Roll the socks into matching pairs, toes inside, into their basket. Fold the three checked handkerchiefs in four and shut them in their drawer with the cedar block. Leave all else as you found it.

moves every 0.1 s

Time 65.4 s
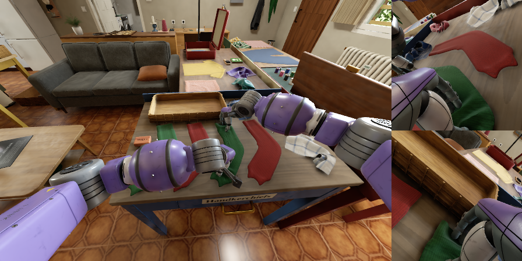C545 R537614371500600500477500597034t515520625i521569625m504568625r488569622e590553290 L526614311500600500440500420032t516477624i521430626m504430625r488432622e437576280 E495545

Rt500506500i500495500m500495500r500495500 Lt499496500i500506500m500505500r500505500
Rt500507499i500495500m500496500r500495500 Lt500496500i500506500m500505500r500505500
Rt499507499i500495500m500495500r500495500 Lt500496500i500507499m500505500r500505500
Rt499507499i500495500m500495500r500495500 Lt500496500i500507499m500505500r500505500
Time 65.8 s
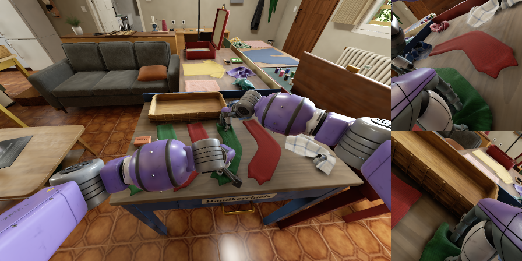C545 R537614371500600500477500597024t515524625i521563626m504563625r488563622e590553290 L526614311500600500440500420023t515473624i521435626m504435625r488438622e437576280 E495545

Rt500506500i500495500m500496500r500495500 Lt500496500i500507499m500505500r500505500
Rt500505500i500494500m500495500r500495500 Lt500496500i500505500m500505500r500505500
Rt500505500i500494500m500495500r500495500 Lt500496500i500505500m500505500r500505500
Rt500506500i500494500r500494500 Lt500495500i500505500m500505500r500505500
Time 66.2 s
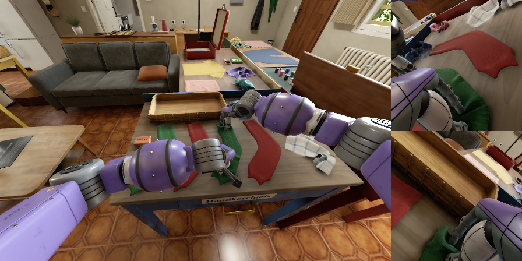C545 R537614371500600500477500597014t515529625i521558626m504558625r488557622e590553290 L526614311500600500440500420014t515469624i521441626m504440626r488443622e437576280 E495545

Rt500506500i500494500m500495500r500494500 Lt500495500i500506500m500506500r500505500
Rt500507499i500494499m500495500r500494500 Lt500495500i500507500m500506500r500505500
Rt500508499i500493498m500495500r500494500 Lt500495500i500507499m500506499r500506500
Rt500509499m500495500 Lt500495500i500509498m500506499
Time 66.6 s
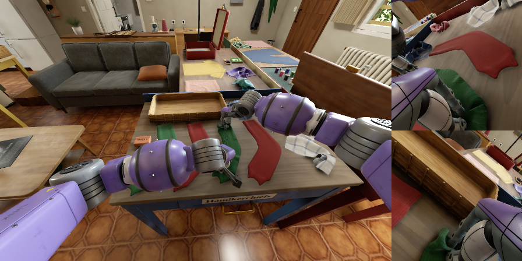C545 R537614371500600500477500597004t515532625i521550625m504552625r488549622e590553290 L526614311500600500440500420003t515464625i521446627m504446626r488450622e437576281 E495545

Rt500503499m500495500 Lt500494500m500506500
Rt500510497i499496499m500498499 Lt500493500m500505500
Rt502522493i499490496m500495497 Li500504499m500503499
Rt503531487i498485493m501494495 Lt501484494i499510496m500505497
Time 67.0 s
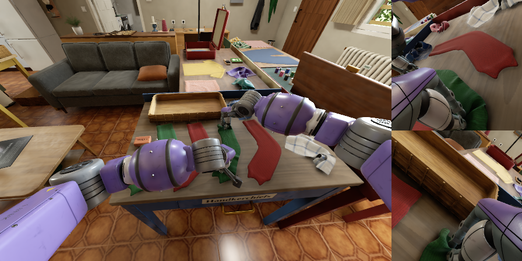C545 R537614371500600500477500597000t515534625i521549625m504549625r488547622e590553290 L526614311500600500440500420000t514463626i521449626m504450626r488453622e437576281 E495545

Rt504532486i498483492m501493496 Lt503473489i498515493m501508495
Lt504467484i497519491m501510495
Lm501508496
Lt506473487
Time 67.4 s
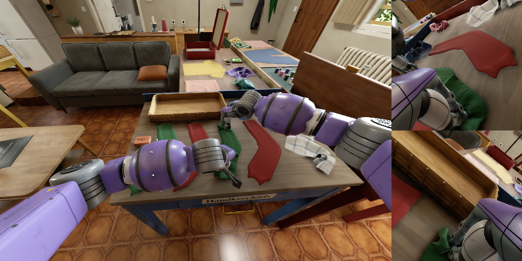C545 R537614371500600500477500597000t515537624i521549625m505549625r488547622e590553290 L526614311500600500440500420000t513455623i522455624m503453625r488453622e437576280 E495545

Rm500492496
hold
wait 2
R501495500t504530487 L500494501
R501488500e503491501 L500487501
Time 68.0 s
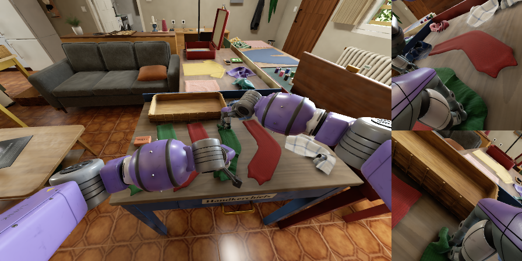C545 R537613370500600500477500597000t515537624i521549625m505548625r488547622e591552290 L526613311500600500440500420000t513454623i522454624m504452625r488453622e437576281 E495545

R500484501 L500484500
R499483500 L500484500
R498481499 L498481500
R496479499 L496479500
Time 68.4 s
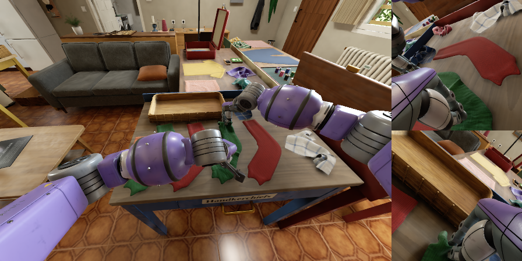C545 R537607370500600500477500597000t515537624i521549625m505548625r488547622e592548290 L526607311500600500440500420000t513453623i522454624m504452625r488453622e437573283 E495545

R495479498 L495478501t502504502i499496501m500498500r500496500e497487507
R495478499 L495478501e497486507
R495478499 L495479501
R495478498 L495479501t503492497i499505498m501502498r500499500
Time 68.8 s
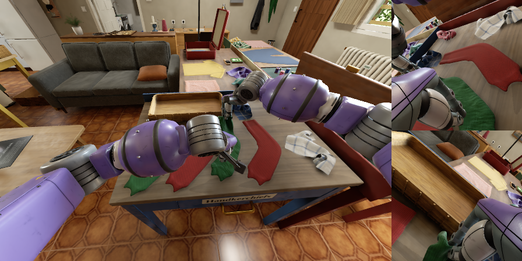C545 R535596370500600500477500597000t515537624i521549625m505548625r488547622e592545291 L524597312500600500440500420000t513456624i522450625m503450626r488449622e436568285 E495545

R495479498 L495478501t503495498i499504499m501502499
R496481499 L495481501t502500500i500501500m500500499
R497487499 L497488501t501501500
L499496500t501501500i500501500m499500500
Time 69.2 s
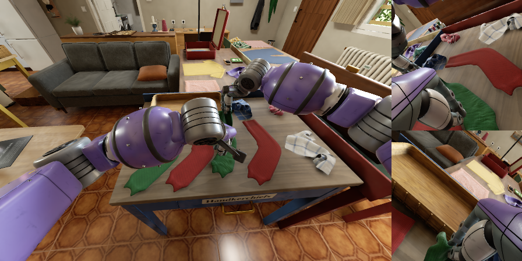C545 R533589369500600500477500597000t515537624i521549625m505548625r488547622e592542291 L522589312500600500440500420000t513456624i522449626m504449625r488449622e435565287 E495545

R500500500
Lt501500499
Lt501501500i500499500
hold
Lt502499500m501500500
Lt502499500
Lt502499499i501497501
hold
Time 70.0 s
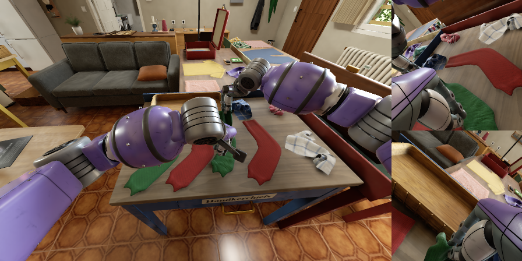C545 R533589369500600500477500597000t515537624i521549625m505548625r488547622e592542292 L522589312500600500440500420000t512458623i522451625m504449626r488449622e435564287 E495545

hold
Lt501498499i501498500m500501499
Lt501499499r500499500
L501504501500499500500t501509501i501488502m500491501r499490501
L501508501500497500500t501526502i503472503m499479502r499478502
L501510501500496500500t501535501i502460502m499471501r500469500
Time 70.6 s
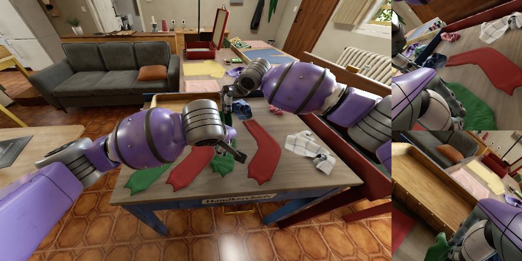C545 R533589369500600500477500597000t515537624i521549625m505548625r488547622e592542291 L522590312500600500442500419009t513466624i523442628m504441626r487440623e436565287 E495545

L501509501500496500500i500471499m500478500
L502509501500497500500i498484497m501483498
L502510501500497500500t501505500i498496498r500494499
L502509501500496500500t501501500i498499499
